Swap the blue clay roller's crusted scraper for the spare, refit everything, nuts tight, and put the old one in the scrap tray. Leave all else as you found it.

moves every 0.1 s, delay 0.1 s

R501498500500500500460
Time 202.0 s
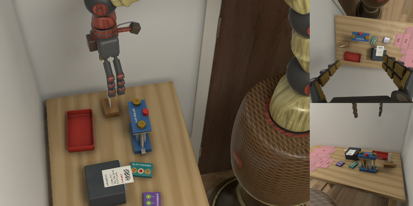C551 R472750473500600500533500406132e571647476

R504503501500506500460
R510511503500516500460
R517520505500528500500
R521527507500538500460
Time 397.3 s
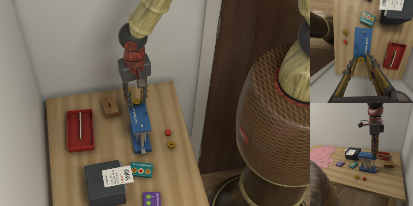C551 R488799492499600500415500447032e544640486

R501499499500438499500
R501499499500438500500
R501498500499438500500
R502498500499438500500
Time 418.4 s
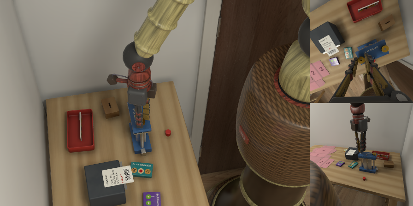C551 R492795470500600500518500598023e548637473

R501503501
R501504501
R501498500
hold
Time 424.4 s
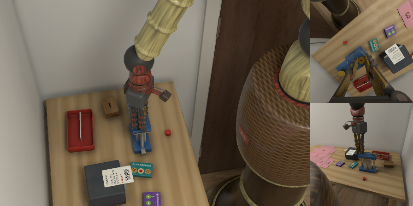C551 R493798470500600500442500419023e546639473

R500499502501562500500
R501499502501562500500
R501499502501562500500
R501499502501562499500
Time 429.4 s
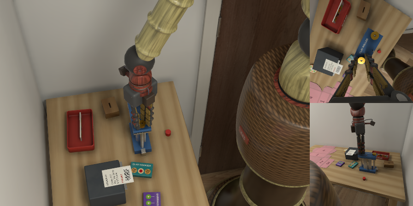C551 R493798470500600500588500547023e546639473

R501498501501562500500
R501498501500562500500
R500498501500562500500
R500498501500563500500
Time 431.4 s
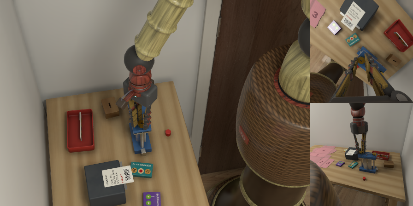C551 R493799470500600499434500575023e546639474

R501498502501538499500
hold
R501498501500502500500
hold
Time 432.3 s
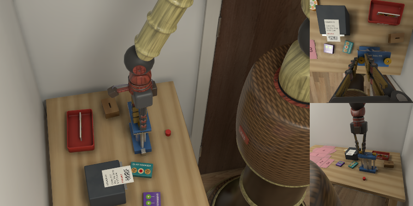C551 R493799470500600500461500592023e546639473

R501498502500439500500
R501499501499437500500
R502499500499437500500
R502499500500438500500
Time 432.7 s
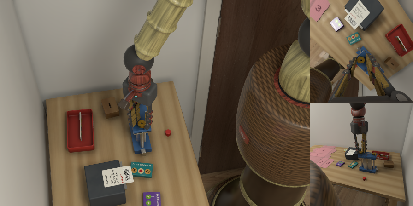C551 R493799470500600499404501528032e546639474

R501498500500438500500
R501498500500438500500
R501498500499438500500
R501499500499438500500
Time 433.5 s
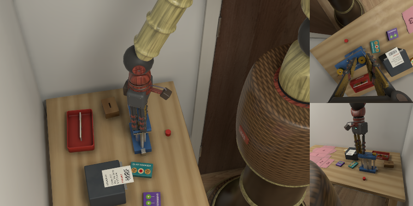C551 R493799470501600500493500400032e546639473

R501498500499438501500
R501498500500438500500
R501498500500438500500
R501499500500438500500
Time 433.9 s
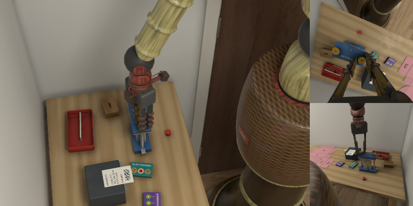C551 R493798470500600500581500441032e546639473

R501499501500438500500
R501499501500438500500
R501498500499438500500
R501498500499438500500
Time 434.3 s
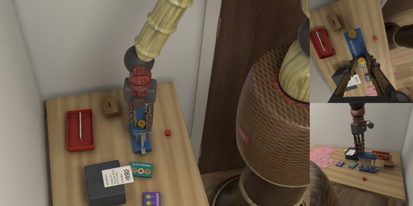C551 R493799470500600500599500515032e546639473

R501498500500438500500
R501499500500438501500
R501499500499438500500
R502499500499442500485
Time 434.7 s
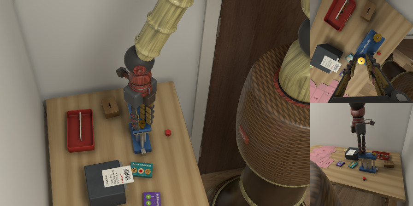C551 R493799470500600500550500587032e546639473

R501498500500462500500
R501498500500489500500
R501498500500522500500
R501499500500547500500
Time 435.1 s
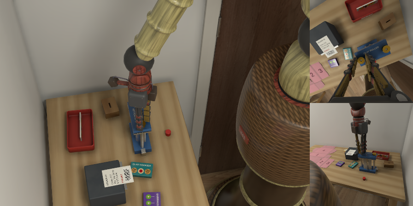C551 R493799470500600500531500595024e546639473

R501499501501560500500
R501499501501562500500
R501499501501562500491
R501499501500563500500
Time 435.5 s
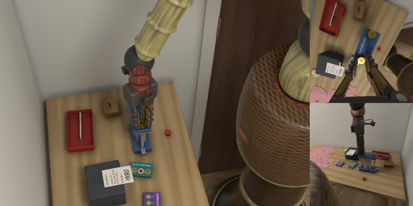C551 R493799470500600500593500537023e546639473

R501499501501563500500
R501499501501562500500
R501499501500562500500
R500499501500562500500
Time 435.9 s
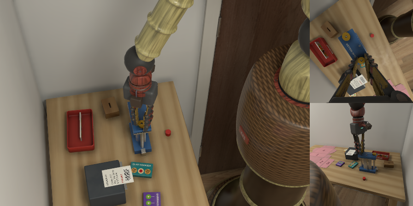C551 R493799470500600500587500450023e546639473

R500499501500562500500
R500499501500562500500
R500499501501562500500
R500499501501562500500
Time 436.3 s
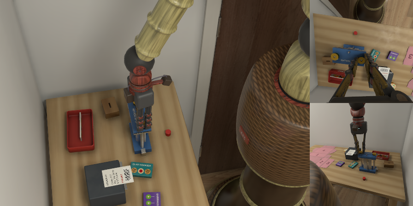C551 R493799470500600500516500401023e546639473

R500499501501563500500
R500499501501563500500
R500499502501562500500
R500499502501562500500
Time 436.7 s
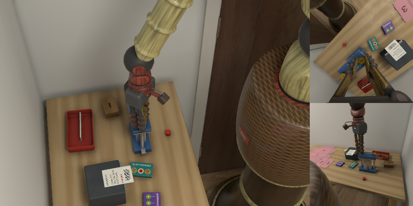C551 R493799470501600500433500426023e546639473

R500499502501562500500
R500499502501562500500
R500499502501562500500
R501499502501562500500
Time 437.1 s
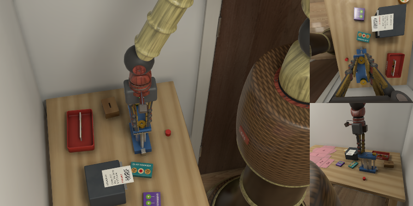C551 R493799470500600499400500506023e546639474

R501499502501562499500
R501499502501563499500
R501499502501563500500
R501499502500558500500
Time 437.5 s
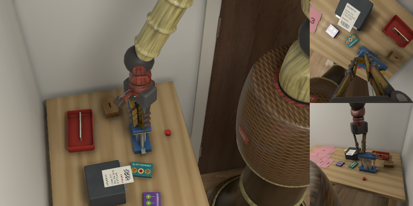C551 R493799470500600499443500582023e546639474

R501499502500537500500
hold
R501499502500502500500
hold
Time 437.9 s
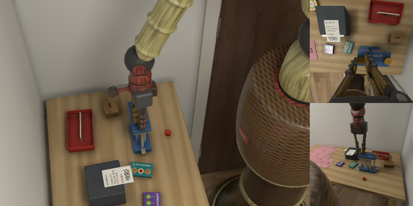C551 R493799470500600499473501596023e546639474

R501499501
hold
hold
hold
R501499501500500500500
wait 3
R501499501500499500510
R501499501500499500509
R501499501500495500500
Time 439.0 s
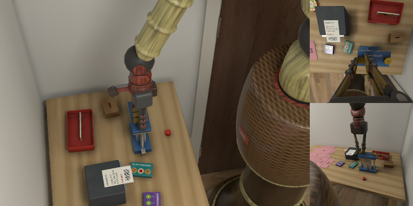C551 R493799470500600499473501596023e546639474

R501499501500475500500
R501499501500452500500
R501498501500440500500
R502498500500438500500
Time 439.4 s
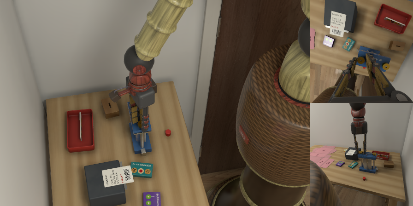C551 R493799470500600500433500575032e546639474

R501498500500438500500
R501498500499438500500
R501498500499438500500
R501498500500438500500
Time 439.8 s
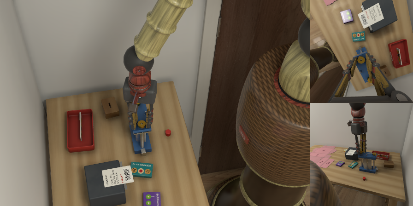C551 R493799470501600500400501495032e546639474

R501498500500438500500
R501498500499438500500
R501499501499439500500
R501499501500439500500
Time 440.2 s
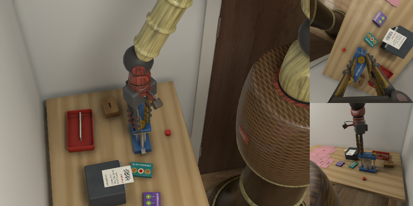C551 R493799470501600500442500419032e546639473

R501498500500438500500
R501498500499438500500
R501498500499438500500
R501499500500438501500
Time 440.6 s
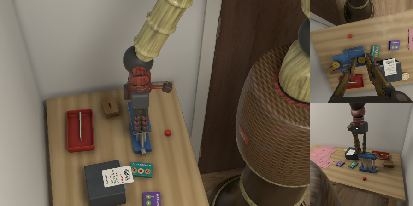C551 R493799470501600500526500404032e546639473

R501499500500438501500
R502498500500438500500
R501498501500438500500
R501498500500438500500
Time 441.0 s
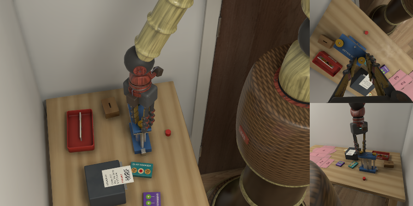C551 R493799470500600501592500460032e546639473

R501499500499438500500
R501498500499438500500
R501498501500438500500
R501498500500438501500
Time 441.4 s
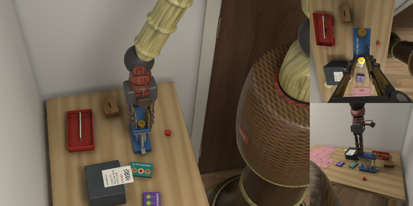C551 R493799470500600500588500547032e546639473

R501499500499438500500
R501499500499443500485
R501498500500463500500
R501498500500489500500
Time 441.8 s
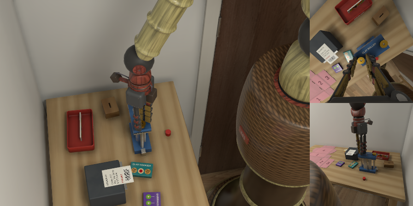C551 R493799470500600500525500597032e546639473

R501498500500522500500
R502499500500547500500
R502499500501560500500
R501499501501562500500
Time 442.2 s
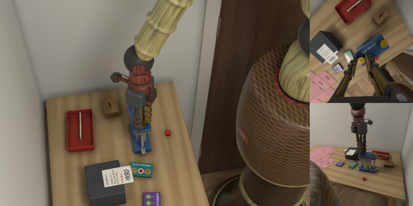C551 R493799470500600500560500580024e546639473

R501499501501562500500
R501499501500562500500
R501499501500562500492
R501499501500563500500
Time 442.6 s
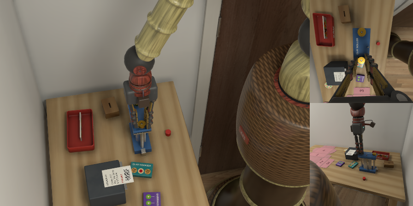C551 R493799470500600500600500503023e546639473

R501499501501563500500
R500499501501562500500
R500499501501562500500
R500499501500562500500
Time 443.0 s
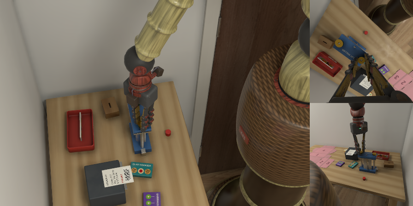C551 R493799470500600501565500424023e546639473

R500499501500562500500
R500499501501562500500
R500499501501563500500
R500499501501563500500
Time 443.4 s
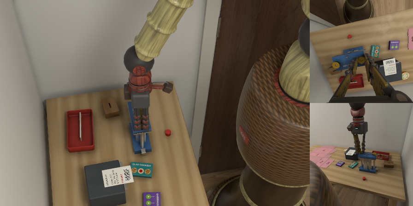C551 R493799470501600500481500402023e546639473

R500499501501562500500
R500499502501562500500
R500499502501562500500
R501499502501562500500
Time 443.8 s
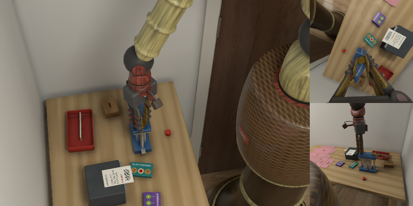C551 R493799470501600499411500454023e546639474

R501499502501562500500
R501499502501562500500
R501499502501562500500
R501499502501562499500
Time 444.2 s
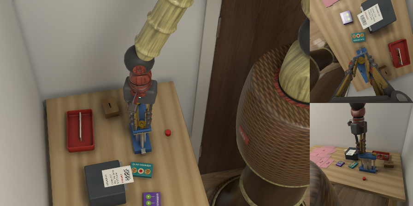C551 R493799470500600499408500540023e546639474

R501499502501563499500
R501499501501558500500
R501499501500537500500
R501499501500515500500
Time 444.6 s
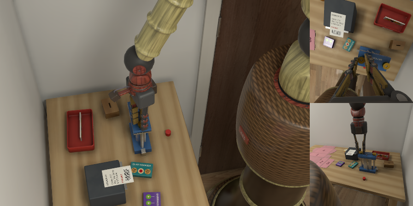C551 R493799470500600499469500595023e546639474

hold
hold
R501499501500499500510
R501499501500495500509
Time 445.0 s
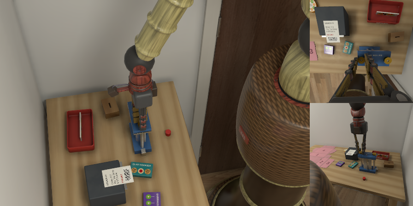C551 R493799470500600499474501597023e546639474

R501499501500475500500
R501499501500452500500
R501499501500440500500
R501498501500438500500
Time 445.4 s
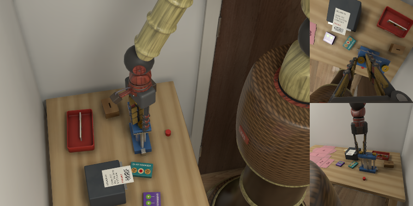C551 R493799470500600500426500568032e546639474

R501498500500439500500
R501498500499439500500
R501498500499438500500
R501498500500438500500
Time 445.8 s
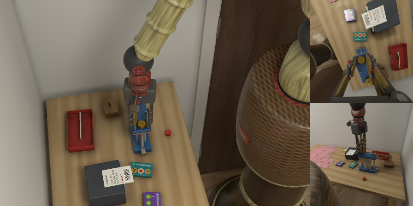C551 R493799470501600500401501486032e546640474

R501499500500439501500
R501499500499439500500
R501498501499439500500
R501498501500438500500
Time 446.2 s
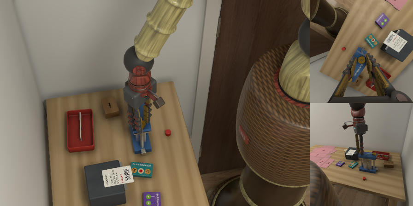C551 R493799470501600500448500414032e546640473

R502499500500438500500
R501499500500438500500
R501498500499439500500
R501498500499439500500
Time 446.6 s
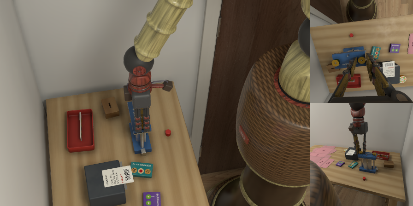C551 R493799470501600500534500406032e546640473

R501498500500439501500
R501499500500442501480
R501499500500463500500
R501499501500485500500
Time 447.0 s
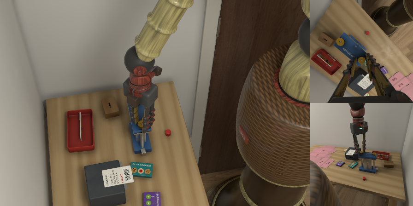C551 R493799470500600500589500455032e546639473

hold
R501498500
hold
hold
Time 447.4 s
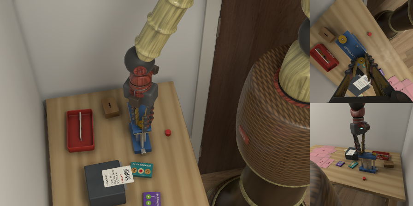C551 R493799470500600500590500457023e546639473

hold
hold
R500498500500525500500
R500498500500550500500
